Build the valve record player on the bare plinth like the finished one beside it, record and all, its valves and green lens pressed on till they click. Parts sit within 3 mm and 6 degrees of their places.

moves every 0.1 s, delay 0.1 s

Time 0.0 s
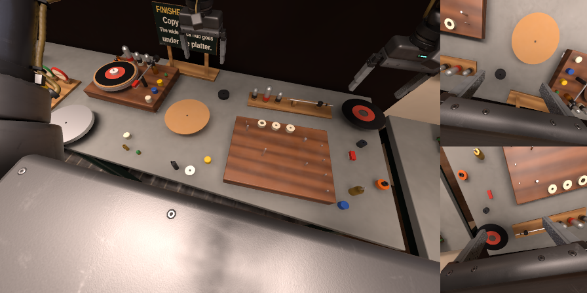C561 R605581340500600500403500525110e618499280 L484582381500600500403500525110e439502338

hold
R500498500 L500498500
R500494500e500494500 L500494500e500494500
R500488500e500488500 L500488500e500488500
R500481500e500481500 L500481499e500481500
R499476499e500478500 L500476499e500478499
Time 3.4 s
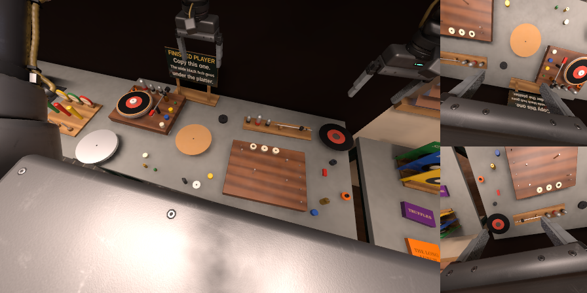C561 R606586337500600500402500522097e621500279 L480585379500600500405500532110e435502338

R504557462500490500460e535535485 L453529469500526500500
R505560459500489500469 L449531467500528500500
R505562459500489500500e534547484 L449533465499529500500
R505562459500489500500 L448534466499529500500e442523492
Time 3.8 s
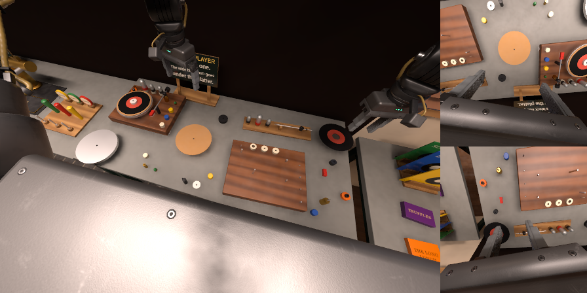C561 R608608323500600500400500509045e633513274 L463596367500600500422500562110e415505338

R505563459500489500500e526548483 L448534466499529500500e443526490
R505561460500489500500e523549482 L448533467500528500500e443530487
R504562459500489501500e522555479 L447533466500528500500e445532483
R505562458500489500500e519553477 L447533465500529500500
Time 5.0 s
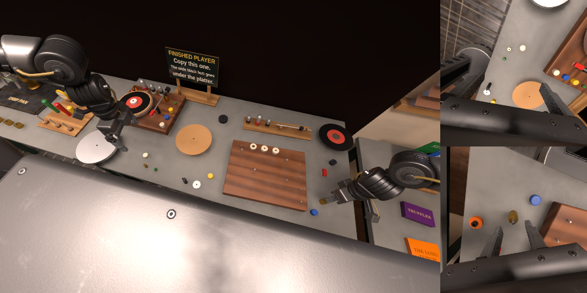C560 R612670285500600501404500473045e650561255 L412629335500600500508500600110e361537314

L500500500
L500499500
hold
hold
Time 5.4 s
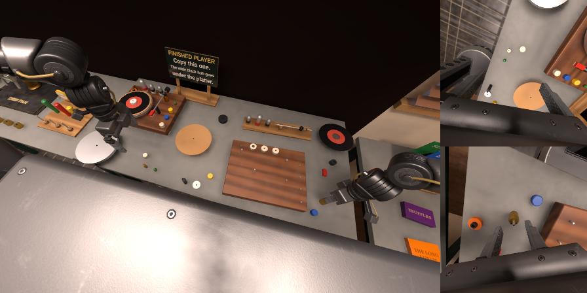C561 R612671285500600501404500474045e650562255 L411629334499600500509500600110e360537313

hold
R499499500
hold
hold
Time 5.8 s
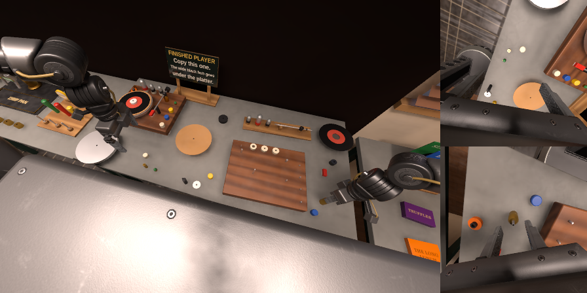C561 R612671285500600501404500474045e650562255 L411629334500600500509500600110e360537313

R500500500
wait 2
R500510501
R501520502
R501529501
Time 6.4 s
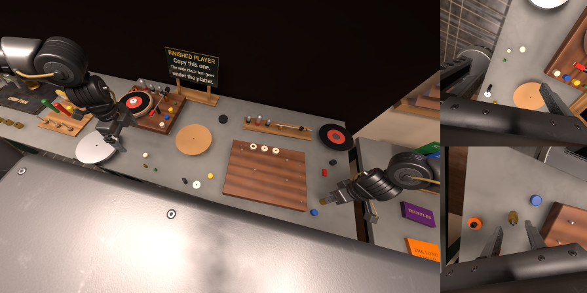C561 R612672285500600501404500474045e650563255 L411629334500600500509500600110e360537313

R501530501
R500527500
R500521500
R500512500e498510499
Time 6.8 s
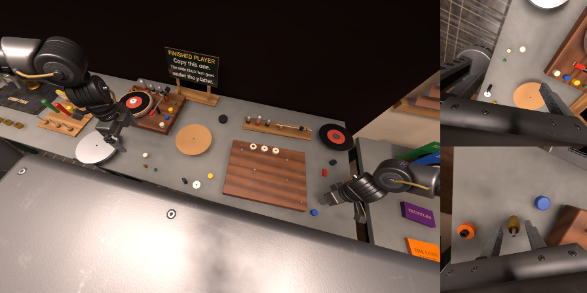C561 R612683285500600500404500474045e647570257 L411629334500600500509500600110e360537313

R500506500500500500460e499508497
R500502500500500500460e500506496
R500501500500500500460
R500500500500500500465
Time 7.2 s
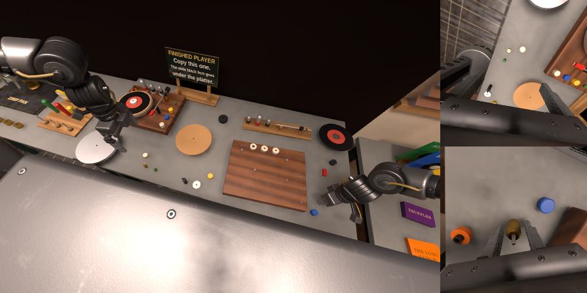C561 R612686285500600500404500474035e647573257 L411629334500600500509500600110e360537313

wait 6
R501501499
hold
hold
hold
R500490500
R498478502500499500500
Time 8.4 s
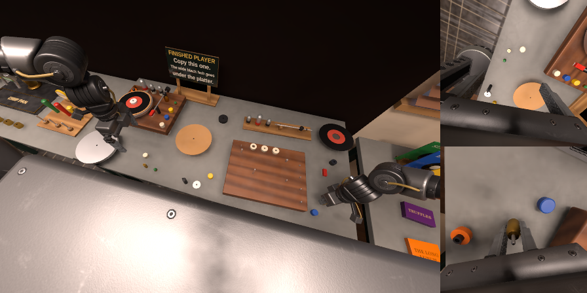C561 R613686285500600500404500474025e647573257 L411629334500600500509500600110e360537313

R490464512500496500500
R481458523500493500500
R469462538500488500500e485482541
R461472548500484500500e475487554
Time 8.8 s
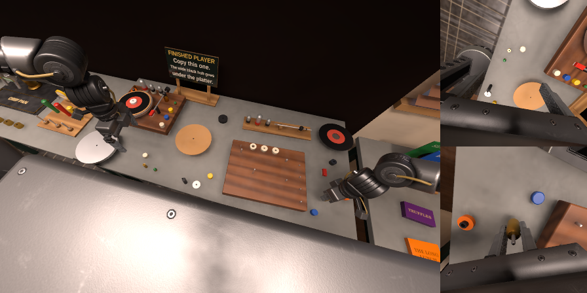C560 R609675289500600501405500469025e647567259 L411629334499600500509500600110e360537314

R455479555500481500500e466490562
R455483555500481500500
R455483555500482500500
R456484553500483500500
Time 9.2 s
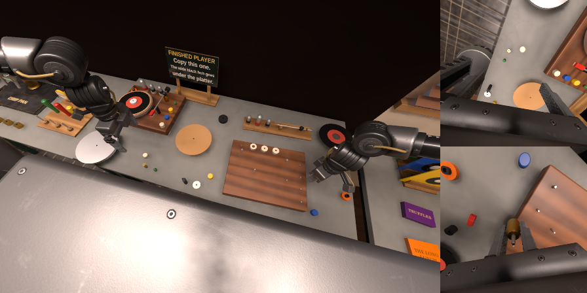C561 R594666308500600500414500448025e637563279 L411629334499600500509500600110e360537313

R460491548500484500500
R466501541501486500500
R479512526501491500500e473506521
R491516511
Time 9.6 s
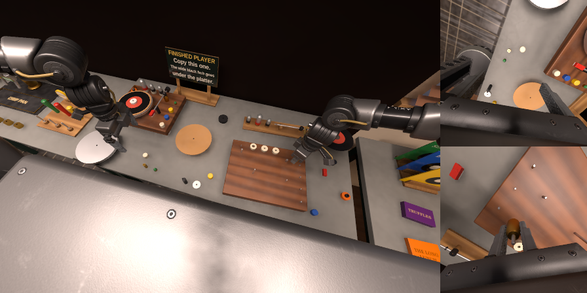C561 R579662327500600500427500431025e621562296 L411629334499600500509500600110e360537313

R499513501
hold
hold
hold
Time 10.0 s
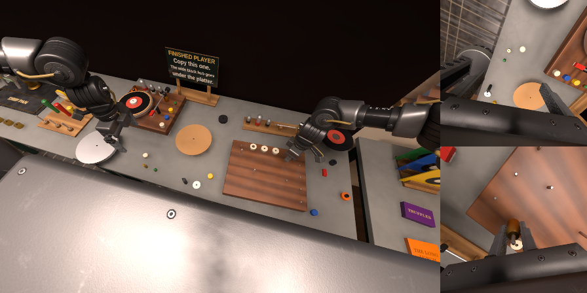C561 R576668330500600501430500429025e617565299 L411629334499600500509500600110e360537313

hold
hold
hold
R500501500
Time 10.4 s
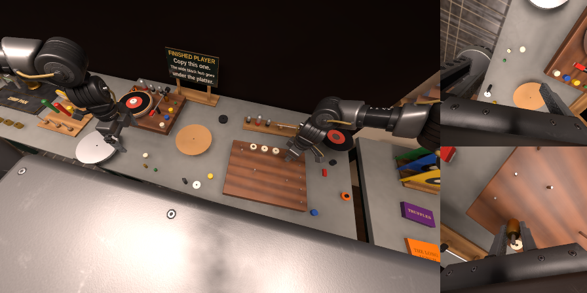C561 R576668330500600501430500429025e617565299 L411630334500600500509500600110e360537313

R500504501
R499505501
R499506501
R500505500
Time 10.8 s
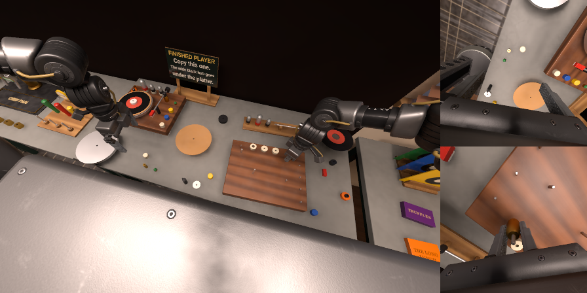C561 R576669330500600501429500429025e617566299 L411629334500600500509500600110e360537313

R500506499
R500506500
R500506500
R500505501
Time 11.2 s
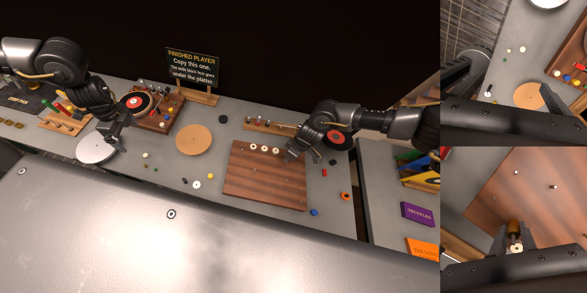C561 R576671330500600501430500429025e616568299 L411629334500600500509500600110e360537313

R500505500
R500505500
R500505500
hold
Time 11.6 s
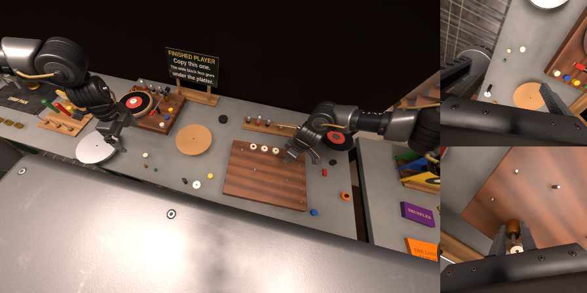C561 R576673330500600501429500429025e616569299 L411630334500600500509500600110e360537313

hold
hold
R500501500500500500514 L502509497500504500460
R500499500 L504519494500509500460
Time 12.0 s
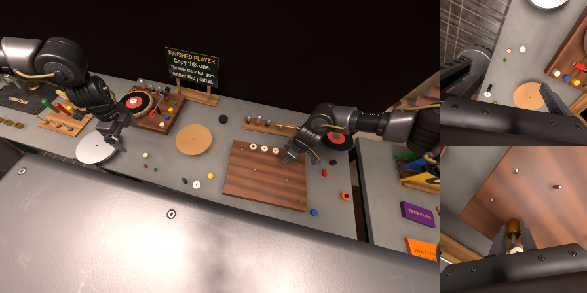C561 R576674330500600501429500429025e615570299 L411630334500600500509500600110e360537313

R501491499 L506534489500516500460e503521508
R503480497500499500500 L507544487500520499460e505532509
R511469488500497500500e507490498 L508555484500525499460e506540510
R520463477500495500500e529471483 L508561483500527500460e509543510
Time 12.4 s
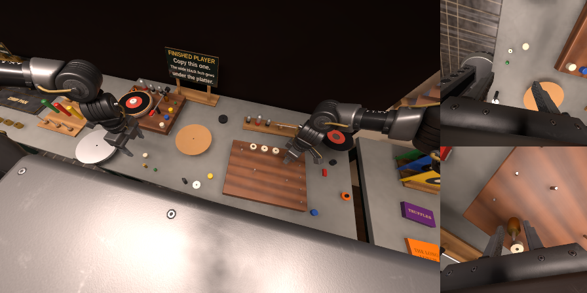C561 R576669330500600501430500428039e617567298 L414643330500600499530501595068e362544316

R530463465500493501500e539468471 L508564485500523500474
R538464458500492501500e544466462 L507563487500517500500
R541467454499491500500 L505557492501510500500
R541467454499491500500 L503550495
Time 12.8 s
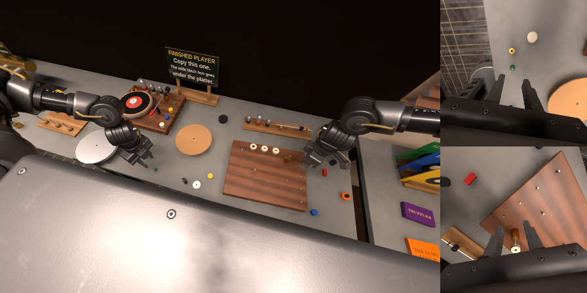C561 R588655317499600501437500422039e630556289 L416667325499600499555501583035e367560321

R540467453499490500500 L501537498
R540467453500490500500 L500525499
R541467453500490500500 L500512500
R540468454499491500500
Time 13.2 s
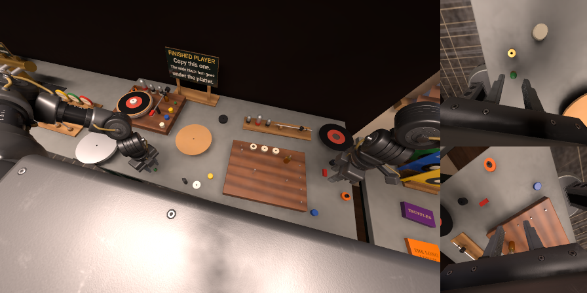C561 R604642299499600501448501415039e645548268 L417681324499600499557501582035e371569323

R536471458499492499500e520485439
R531475464499493499500
R523481474499495500500
R516487482499496500500
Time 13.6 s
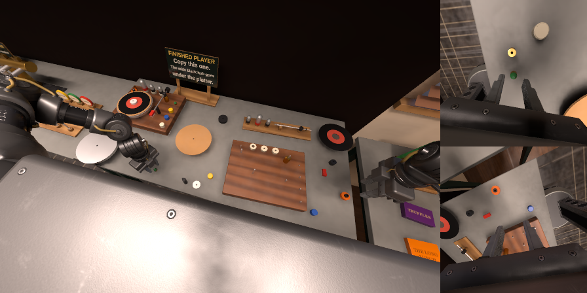C560 R616632284500600501457501410039e653543244 L417682324499600500557500582035e370570323

R508493491
hold
hold
hold
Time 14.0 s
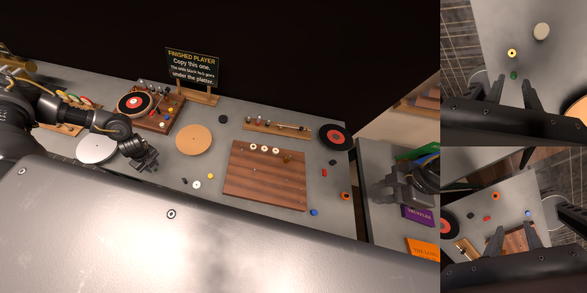C561 R619629280500600500459500409039e655542235 L417682324499600500557500582035e370570323

hold
L500508500
L500515500
L500517500e502515497
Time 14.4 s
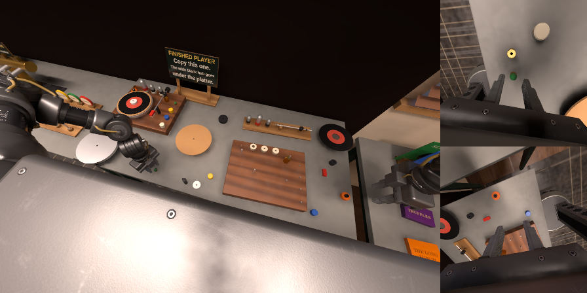C561 R619629280500600500459500409039e655542236 L417683324499600500557500582035e371571323

L500514500
R500500500 L499509500
L500505500500500499465
hold
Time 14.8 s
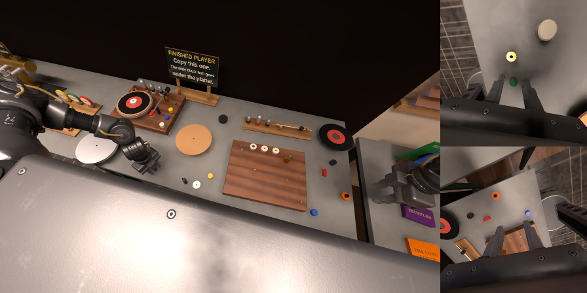C561 R619629280500600500459500409039e655542236 L417688324499600500557501582035e372575322

L500501500500500500500
L500501500
hold
hold
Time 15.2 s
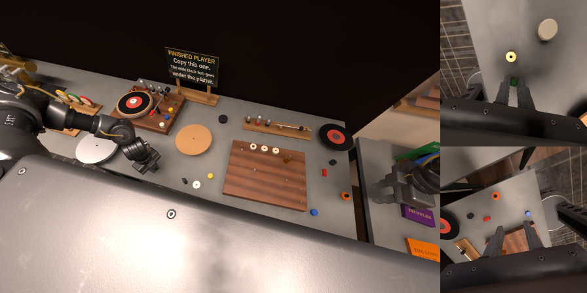C561 R619629280500600500459500409039e655542236 L417688324500600500557500582015e371575322

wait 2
L503491500
L508482502500501500500
L524476508500504500500
L540477513500508500500
L554477519500511500500
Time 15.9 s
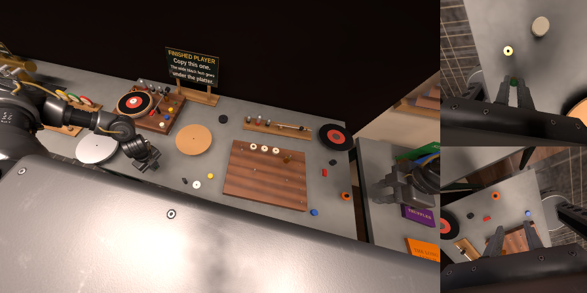C561 R620629280500600500459500409039e655542236 L420683325500600500558500581015e373573324

L559477521500511500500
L562476522500511500500e556490538
L562476520500511500500
L561475521500512501500
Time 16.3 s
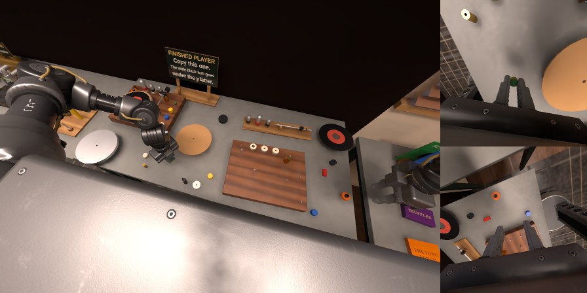C561 R619629280500600500459500409039e655542235 L442674332500600500569500572015e390571337

L561475520500512501500
L562475521500512500500
L562476521500511500500
L561476521500511500500e557483512
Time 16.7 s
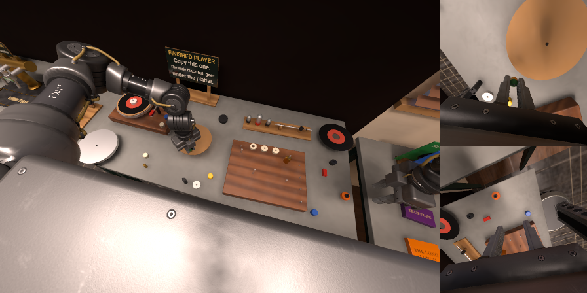C561 R619629280500600500459500409039e655542236 L466664340500600500580500560015e413566347

L562475521500511500500e560479509
L562475521500512499500
L560476520501511499500
L555478519501510500500
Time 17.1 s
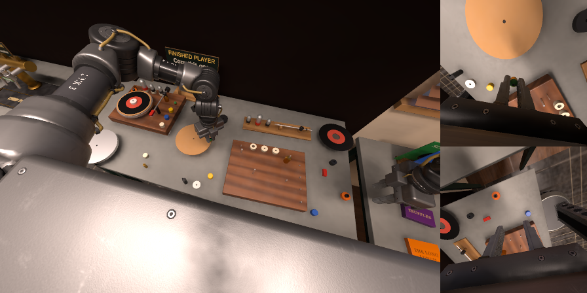C561 R619629280500600500459500409039e655542236 L489655348499600500588501547015e436559351

L547481516500509500500
L534486512500507500500
L523490508
L511495504501502499500
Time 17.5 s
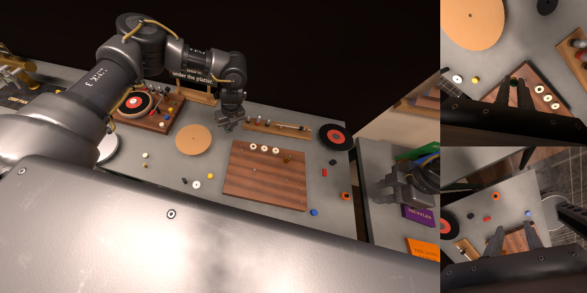C561 R619629280500600500459500409039e655542236 L508648355499600500593501536015e453554350

L504498502
hold
hold
L500500500
